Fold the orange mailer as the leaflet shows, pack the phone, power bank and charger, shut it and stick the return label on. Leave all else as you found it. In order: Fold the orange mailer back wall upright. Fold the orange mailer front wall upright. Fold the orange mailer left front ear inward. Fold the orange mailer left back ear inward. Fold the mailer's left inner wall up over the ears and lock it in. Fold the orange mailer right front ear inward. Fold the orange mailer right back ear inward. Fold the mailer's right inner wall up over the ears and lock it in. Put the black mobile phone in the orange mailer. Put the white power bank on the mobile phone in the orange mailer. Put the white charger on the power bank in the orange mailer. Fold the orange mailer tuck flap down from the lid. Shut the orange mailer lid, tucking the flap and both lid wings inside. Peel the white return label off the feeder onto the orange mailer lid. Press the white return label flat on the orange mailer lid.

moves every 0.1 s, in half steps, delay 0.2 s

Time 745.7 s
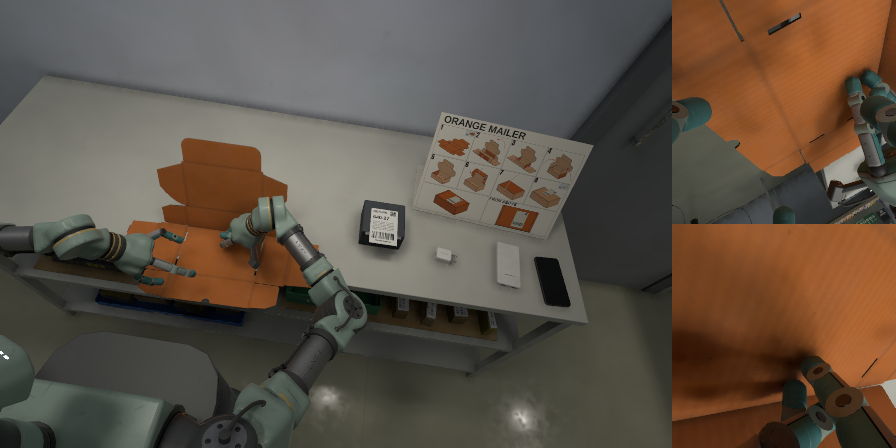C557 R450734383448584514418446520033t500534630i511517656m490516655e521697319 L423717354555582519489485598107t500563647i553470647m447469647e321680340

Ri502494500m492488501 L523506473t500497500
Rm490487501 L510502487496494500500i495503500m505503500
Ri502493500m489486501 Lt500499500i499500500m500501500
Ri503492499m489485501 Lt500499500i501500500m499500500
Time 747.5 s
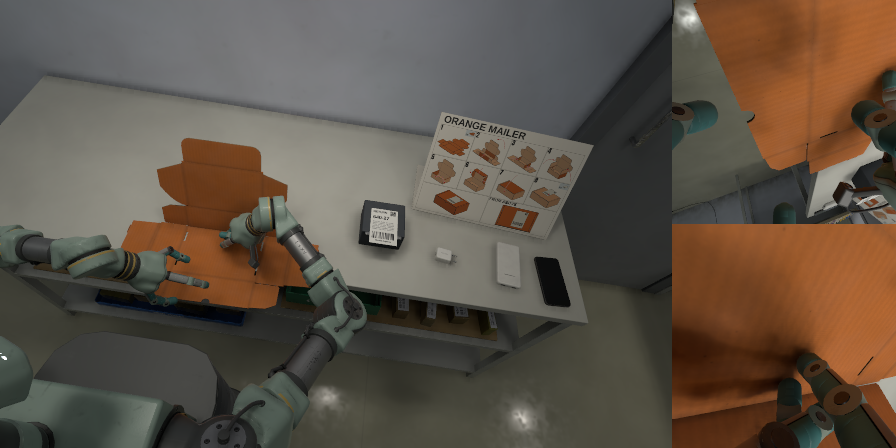C557 R449734383447583514419445519029t500534630i512513655m488512655e521698319 L430719346553583518475495597100t500558647i550471647m450471647e331686344

Ri507489500m485481499 L520576500
L513566519
Ri508489500m486480499 L508540539500498500500
L506506545502496501500
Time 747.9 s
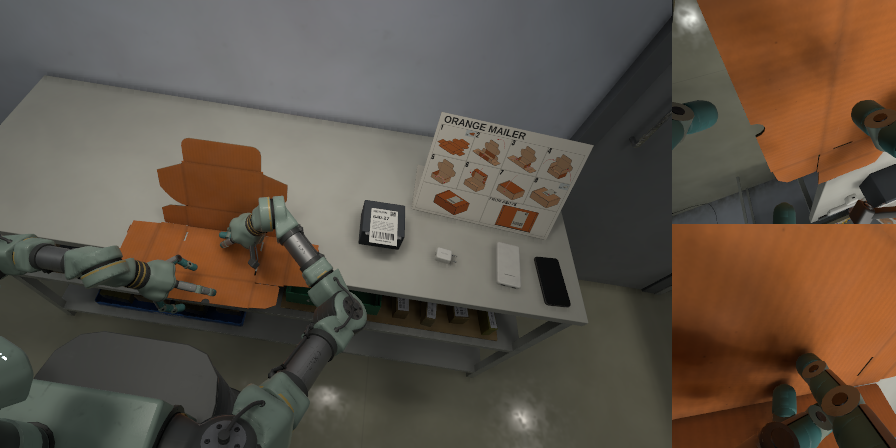C557 R449734383447583514419445519031t500534630i511512655m483510653e521698319 L434728345553583518475495597100t500558647i550471647m450471647e334692343

Ri508490500m486480499 L506478540504494502500e508474517
L504446528506490505500
L504426526509484509500
Ri506491499m486480499 L504416535513480510500
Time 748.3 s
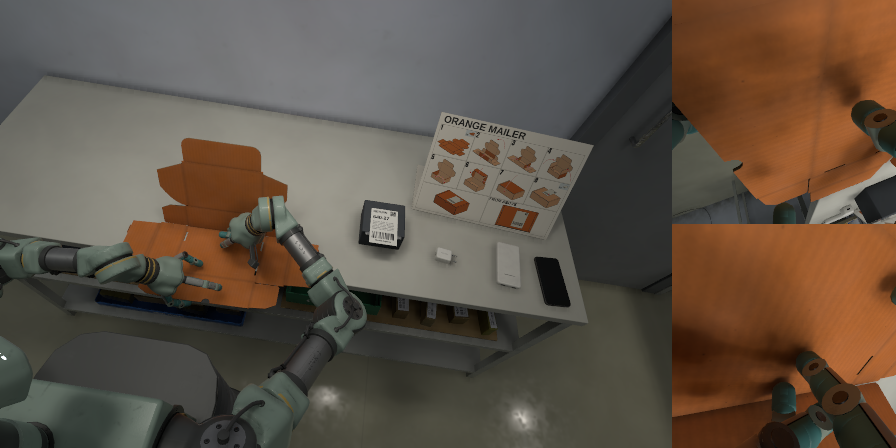C557 R449733383447583515419445519030t500534630i513511655m484509654e521698319 L435732351552583520473494596100t500558647i550471646m450471647e335694342

L504422548515480511500i496505501
Rm484481498 L502434563516480509500i495506501
Ri505492500m486480498 L501452573517482506500i494506501
Ri506493500 L495470582523484502500i493507501
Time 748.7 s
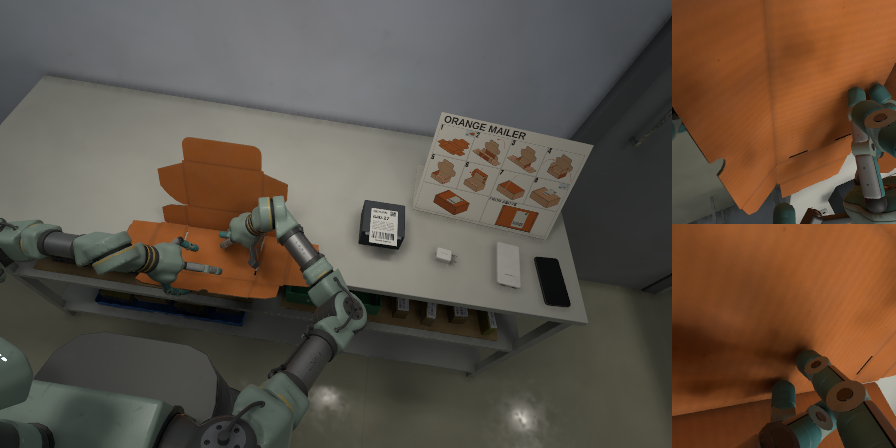C557 R449733383447583515419445519030t500534630i514511655m484509656e521698319 L435720357545584530464487592104t500558647i554467646m450471647e340683348

Rm487479497 L494488581525488498500i491508501
Ri505494501m489479497 L493506574526492496500i491509501e486492498
Ri506495501 L494522561521494497500i492510501e486470502
Ri505494501 L495528548516496499500i494511500e490446508
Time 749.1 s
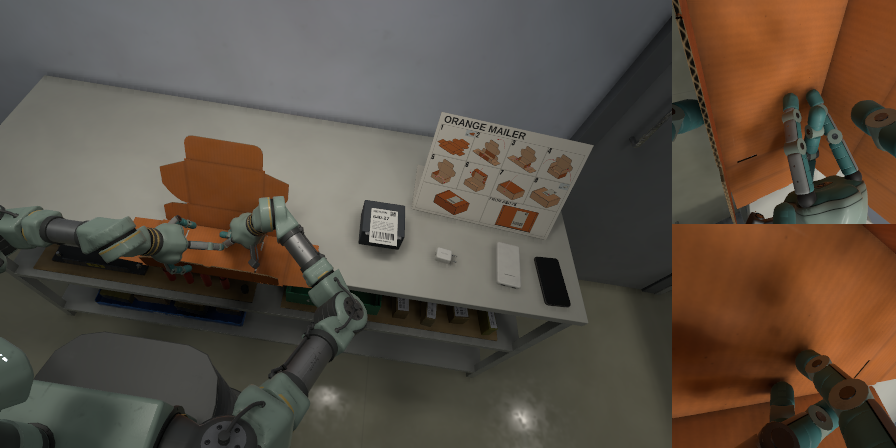C557 R449733383447583515419445519031t500534630i514510655m482509656e521698319 L434714370540581544455475586103t500558647i552467646m450471647e342677351

Ri505494500m492479496 L497522536512496499500e498442510
Rm494478495 L496514522i498510500e499460506
Ri505495500m495480496
Rm497480495 Li501508501
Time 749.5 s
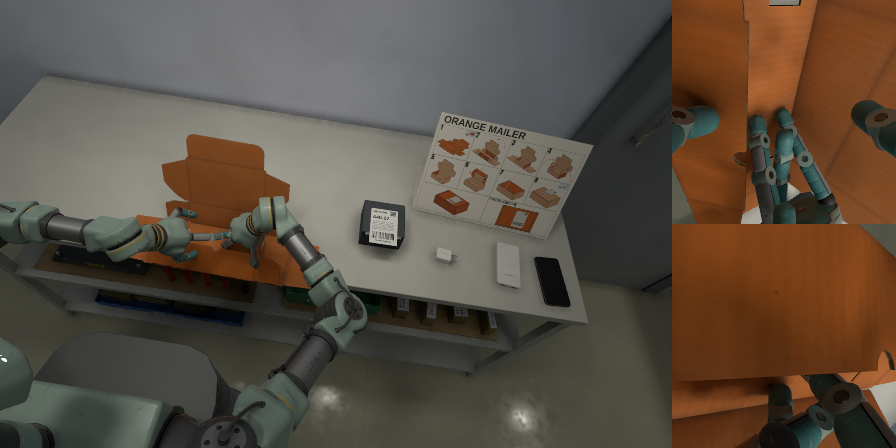C557 R450733384447583515419445519033t500534630i512510655m478508657e521698319 L433717378539576552452468582098t500558647i546471646m450471647e341670352

Ri504496501m497481496 Li502508501
Rm498481496 Li504508502
Ri504497501m498482496
Ri505497501m499482496 L499508511i505509502
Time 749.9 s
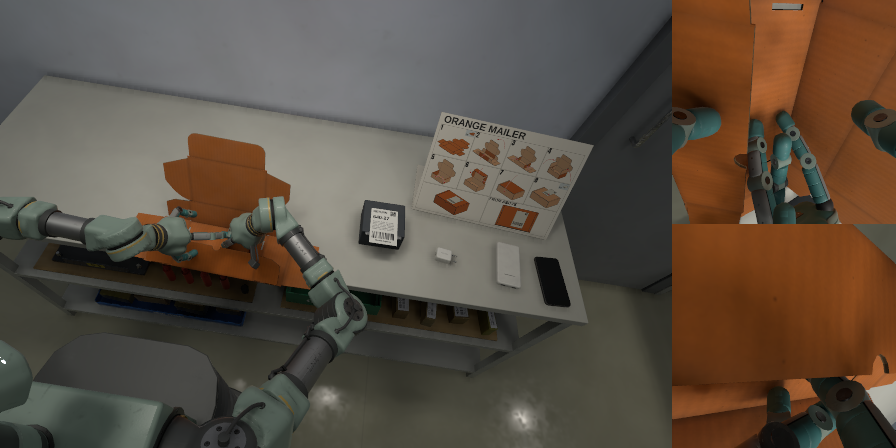C557 R450733383447583516419445519034t500534630i512510655m476509657e521698319 L433717379539576553452468582097t500558647i545471646m450471647e341667352

Ri505498501m500482496 L499510511i506509502
Rm503481496 L500516513i507509501
Ri506498501m504481496 L500520515e496510498
Rm505481496 Li508508501
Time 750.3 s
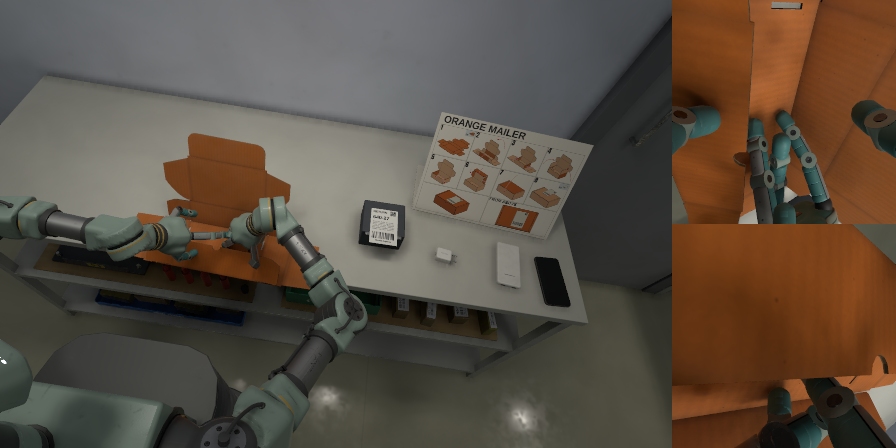C557 R450733383447583516419445519034t500534630i512510655m476510656e521698319 L433717379539576552452468582098t500558647i546471646m450471647e341667352

Ri506499501
Rm506481496 Li510507501
Ri507499501m508480495 Li511507501
Rm510480494 Li512507501
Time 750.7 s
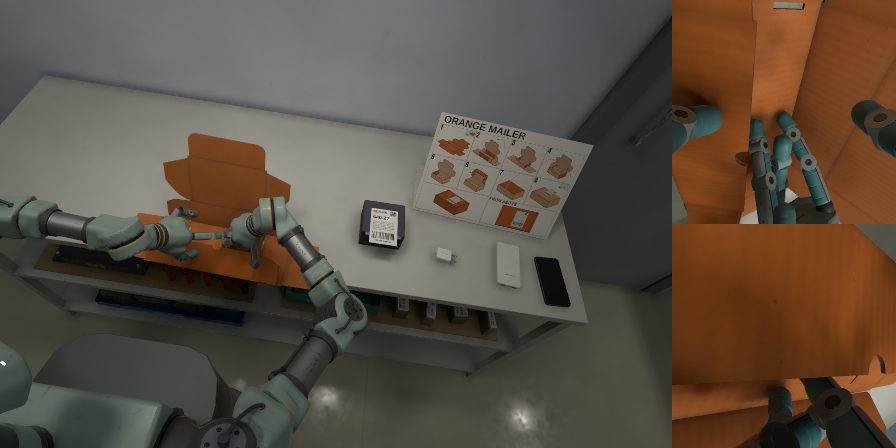C557 R450733384447583516419445519034t500534630i512511656m477510657e521698319 L434718379539576552452469582097t500558647i546472646m450471647e341667352

Ri506499500m511479494 L498516514
Ri506500500m512479494 Li513507501
Ri504500500m513479493
Ri506501500m512479493 Li514506501
Ri506501500m513479493 Li515506501
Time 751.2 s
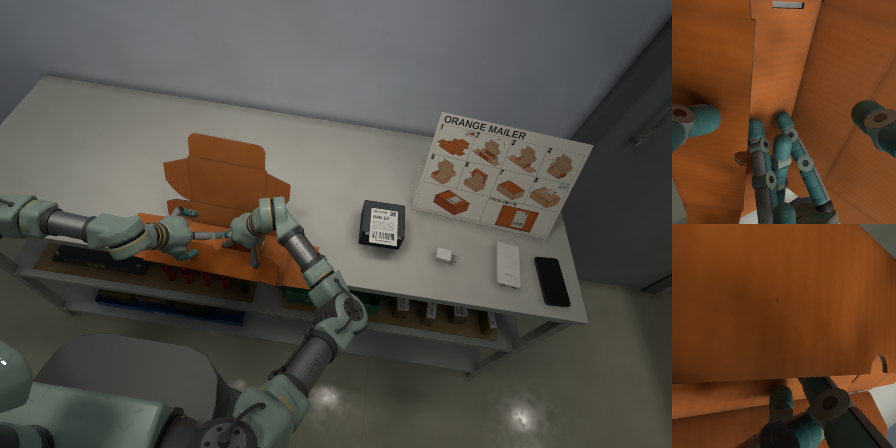C557 R450733384447583517419445519034t500534630i513511656m478510657e521698319 L434718379539576552452469582098t500558647i547472646m450471647e341666353

Ri506502499
Rm514479492 Li516506501
Ri507502499m515479492
Ri505501498m516479492 Li516506501
Ri502501499m518478490 Li517506500
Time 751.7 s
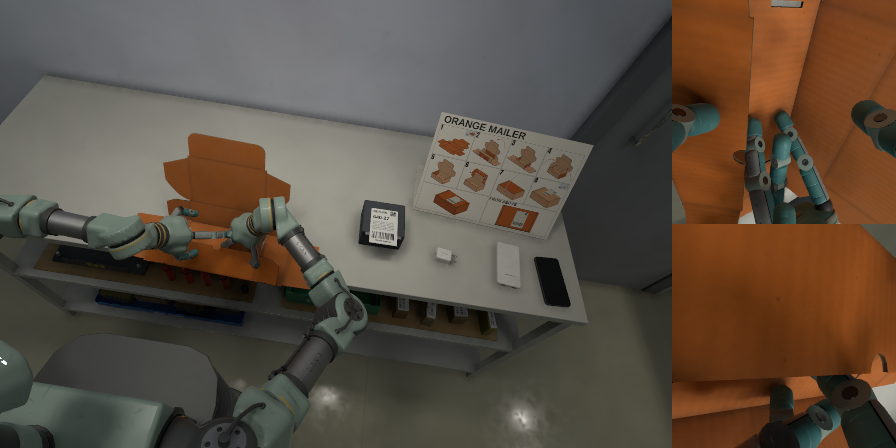C557 R450733384447583517419445519036t500534630i517513655m479510657e521698319 L434717379539576552452469582098t500558647i548471646m450471647e341666353

Rm518477490
Ri501500501m518476489 Li517506500
Rm520475488 Li518506500
Rm520475488
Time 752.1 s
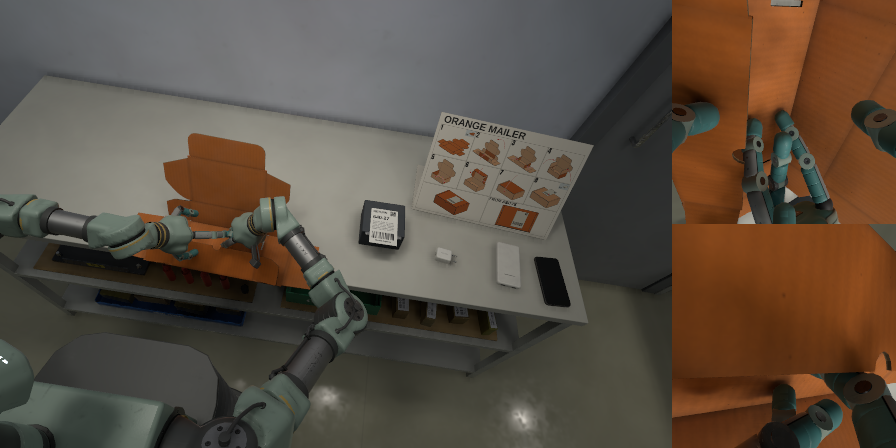C557 R450734384448583517419445519036t500534630i517514653m481511656e521698319 L434717379539576552452469582099t500558647i548471647m450471647e341666353

Ri496499501 Li518505499
Rm520475488
Rm521474488 Li519505499
Ri497499500m521474487
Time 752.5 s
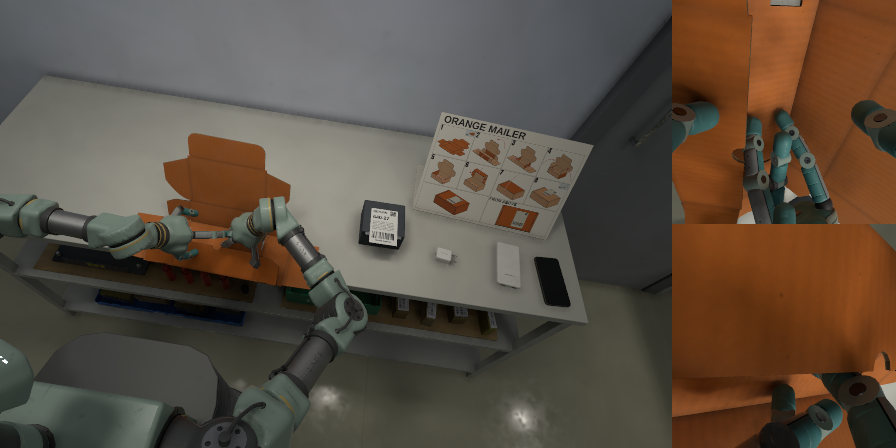C557 R450733384448583517419445519036t500534630i517514655m480511656e521698319 L434717379539576552452469582099t500558647i549471647m450471647e341666353

Ri497499500m522474487 Li519505499
hold
Ri496498499m523473486
Ri496497499 Li520505498
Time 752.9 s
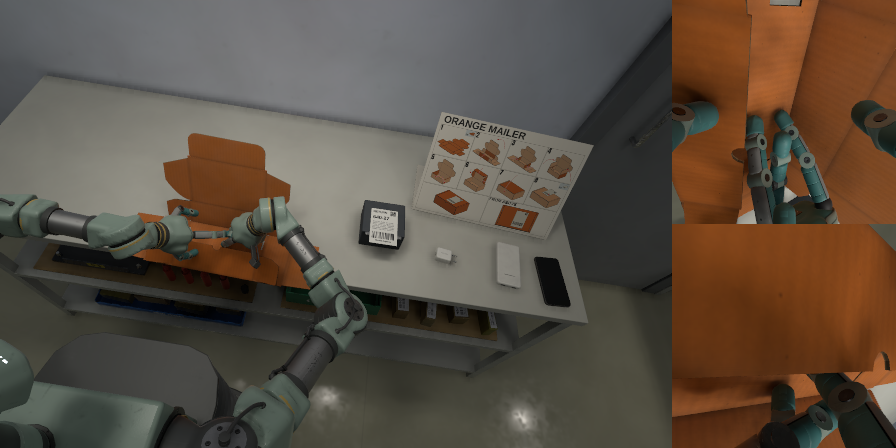C557 R450733384448583517419445519035t500534630i514514656m481510656e521698319 L434717379539576552452469582099t500558647i549471647m450471647e341666353

Rm524473486
Rm525473485
Li520505498
Ri499498500m526472485
Rm526472484 Li520505498
Ri500498500m527472484
Rm527471483 Li521505499
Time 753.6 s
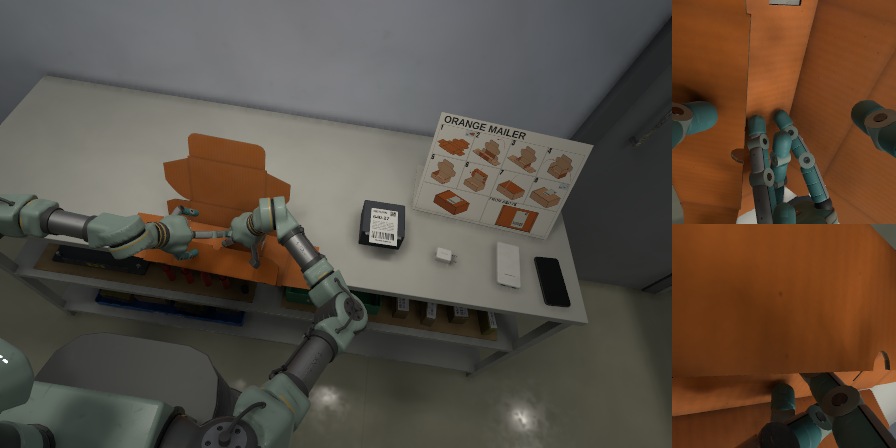C557 R450733385448583517419445519032t500534630i512512655m481510656e521698319 L434717379539576552452469582100t500558647i550471646m450471647e341666353

Ri502499500m528471483
Rm528471482
Ri501499500m528471482
hold
Rm527472482
hold
Li522504498
Rm526472482
Ri501500500
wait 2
Rm526472481
Ri500501500
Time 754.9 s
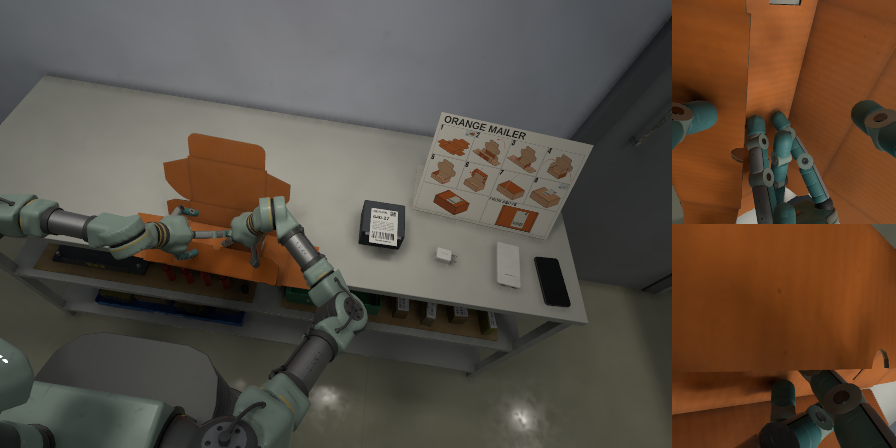C557 R450733385448583518419445518028t500534630i513512655m487507655e521698319 L434717379539576552452469582100t500558647i550471646m450471647e341666353

hold
Rm524473482 Li523504498
hold
Rm523474483
Rm522474483
hold
Rm521474484
hold
Rm520474485
hold
Rm519475486
Rm518475486 Li523504497
hold
Rm517475487
hold
Rm516476488
hold
Rm515476488
L492518507
Rm515476489 L493508497502502501500
Rm514476489 L495496482497504501500t500503500i525502497m497498500
L499478464493506501500i522500497
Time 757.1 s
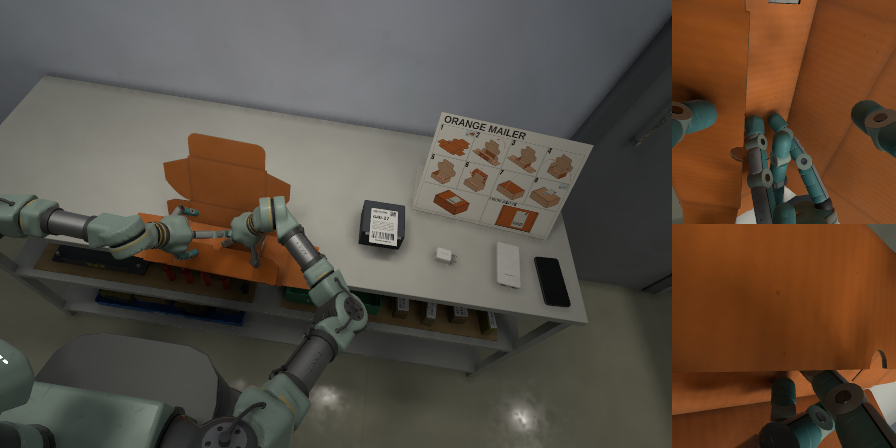C557 R450733384448583517419445519028t500534630i513513655m487507655e521698319 L434717379539576552452469582100t500558647i551471646m450471647e341666353

Rm512476490 L506466448487508500500t500506500i516499496m494496500
Rm511477490 L513464438481510502500t500510500i511496497m491495500
Rm510477490 L514466436479510503500t500507500i497497501m494496500
Rm510477491 L506454443485508504500t500510500i491493504m491495500e511456505
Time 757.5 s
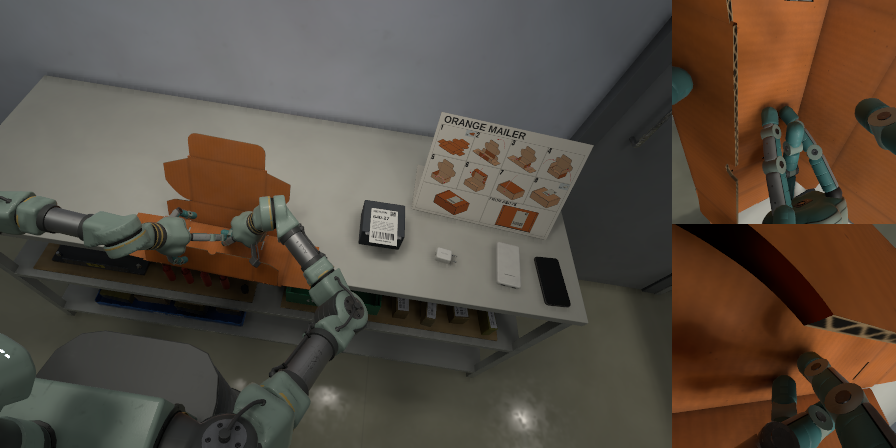C557 R450733385448583517419445519027t500534630i513513655m489506654e521698319 L434714375540579547454473584120t500562647i576472643m447469647e341664353

Rm509478491 L491442452491504505500t500506500i487496504m495497500
Rm508478491 L468446465495502506500t500508500i494493503m493496500
Rm508478492 L440464477491500511500i497495501
Rm508478492 L403492486485502519500t500504500m496498500
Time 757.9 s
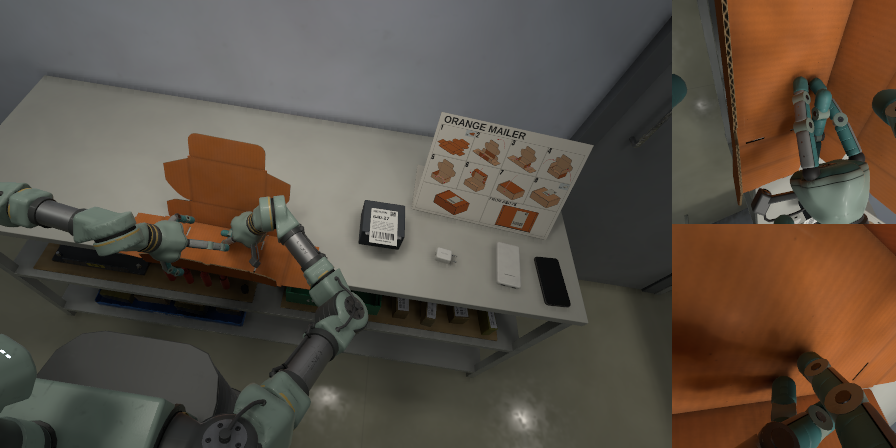C557 R450733385448583517419445519027t500534630i513513655m488507655e521698319 L435707364540584537458480589135t500574647i571466646m436463647e343656354

Rm507478492 L373512494479502526500t500502500i501498500m498499500
L350524495477502531500i501499500
L341528495476502533500t500502500i502499500m499499500
L340528494476504533500e403482442
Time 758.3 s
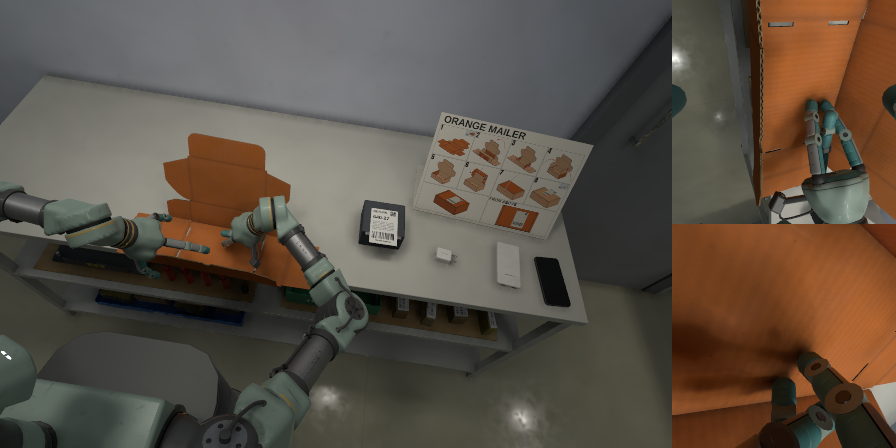C557 R450733384448583517419445519028t500534630i513513655m487507655e521698319 L421704361531590531461483590142t500579647i569461647m431460647e333651350

L343526496476504533500i501499500m499499500e412480442
Rm507478493 L352526496477502531500e430478446
Rm506478493 L369524497480502528500m499500500e442490454
L402518497484502521500e462496467
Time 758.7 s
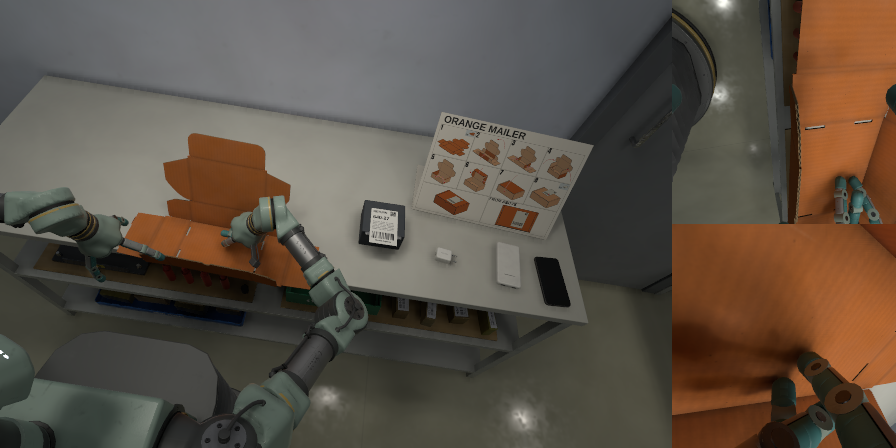C557 R450733384448584517419445519028t500534630i513513655m487507655e521697319 L392709359514598517465489593142t500581647i571459646m430459647e315648340

Rm505478494 L436508499489502515500e479494479
Rm505479494 L470506499
Rm504479494
hold
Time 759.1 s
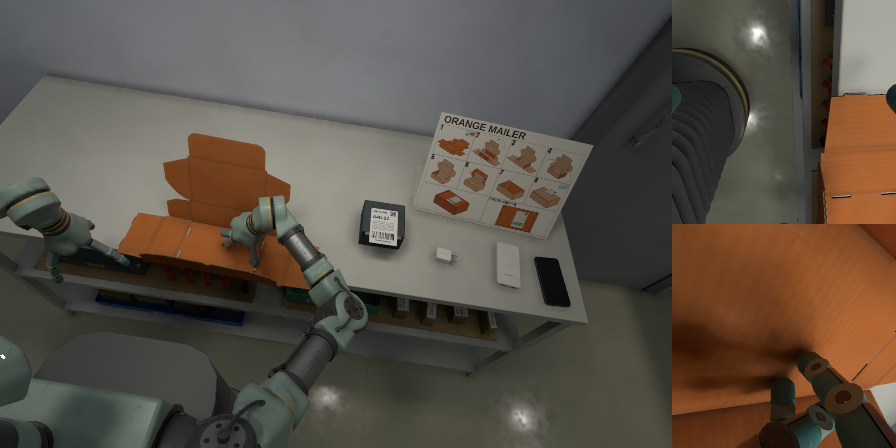C557 R450733384448584517418445519028t500534630i513513655m487506655e521697318 L372713358501600506468495594142t500581647i571459646m429459646e306646332

hold
hold
R496532476m503479494
R493532462
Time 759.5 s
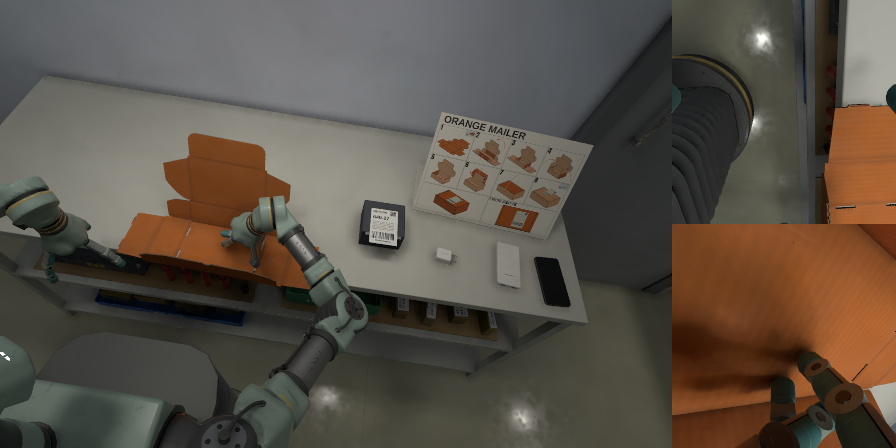C557 R450733384448584517418445519028t500534630i513513655m487507655e521698319 L371713358499600505468495595142t500581647i571459646m429459646e306646332

R493532453m503480494
R494532455
R496530474
R498530495m516478492
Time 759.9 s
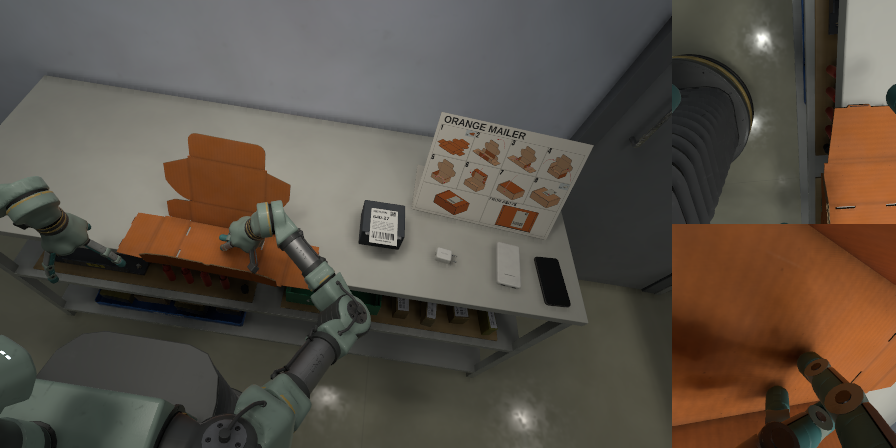C557 R450733380448584518418445519037t500534630i513513655m474508657e523699317 L371713359499600505468495595142t500581647i571459646m429459646e306646332

Ri501499500m522476490
R499530497i500499500m523477490
Rm523478489 L502498501
R498530490m523478489
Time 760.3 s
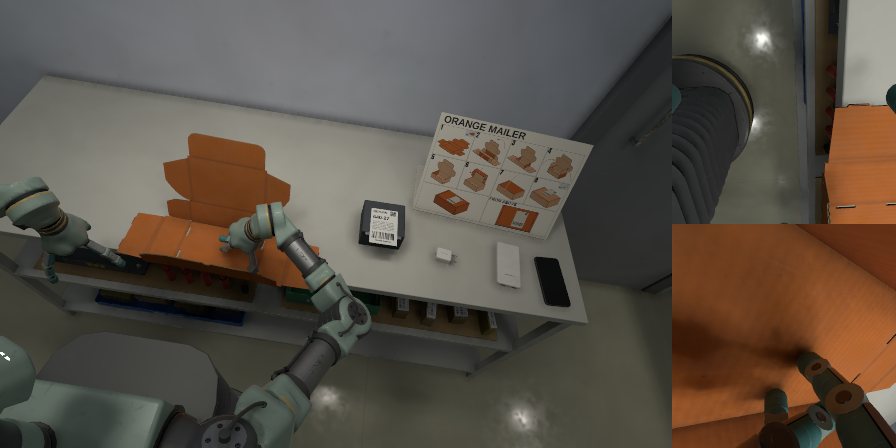C557 R450733381448583518418445518037t500534630i513513655m474508657e523699317 L371713358499600505468495595142t500581647i571459646m429459646e306646332

Rm524478489
Rm525479489 L502498501
Rm526479488 L499500513500504500500
Rm527479488 L499506526500506500500
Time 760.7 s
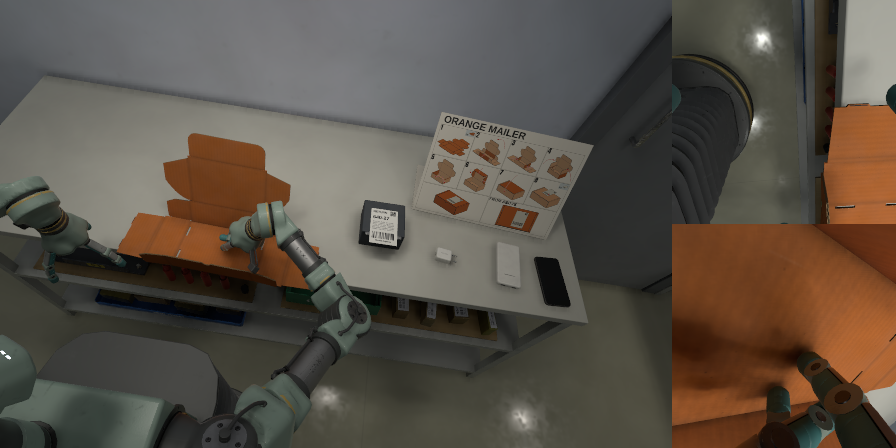C557 R450733381448583518418445518035t500534630i513512655m477508657e523699317 L371713359499600505468495595142t500581647i571459646m429459646e306646332

Rm525480489 L503526537500510500500
Rm526480488 L514548537500510500500
Rm528480487 L526574525
L537586515
